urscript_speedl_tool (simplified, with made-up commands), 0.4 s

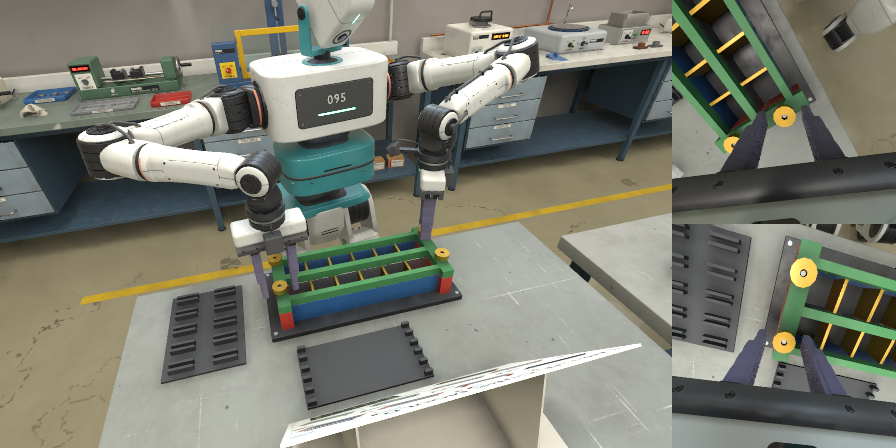R -138 542 536, 0 100 0, 94 0 34, 50. L 190 534 710, 0 100 0, 16 0 99, 50. Base. Camera 1464, -3 59 81, 100 4 0

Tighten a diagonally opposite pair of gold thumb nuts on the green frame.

right: speedl(in_tool([-0.001, -0.003, 0.000, -0.01, 0.00, -0.84]), a=5)
right: rq_move(155)
left: speedl(in_tool([0.001, -0.001, 0.017, -0.01, 0.00, -0.72]), a=5)
left: rq_move(155)
set_base([0.000, 0.000, 0.000])
